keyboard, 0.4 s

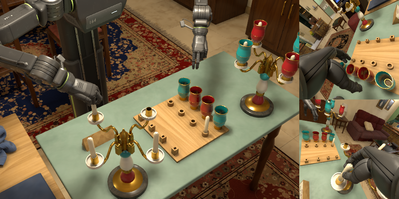R -195 736 819, 8 95 29, 99 -4 -16, 9, tips 12 27 104, 19 48 105, 5 50 105, -9 36 47, -18 35 42. L 193 837 1180, 0 100 0, 9 0 100, 68, tips 13 1 105, 20 -79 106, 5 -79 105, -8 -33 56, -18 -33 50. Base. Camera 1090, 0 67 74, 100 1 0

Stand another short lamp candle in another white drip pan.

R> r6 z3 thumb -1 -13 4 index 1 6 2 middle 0 7 3
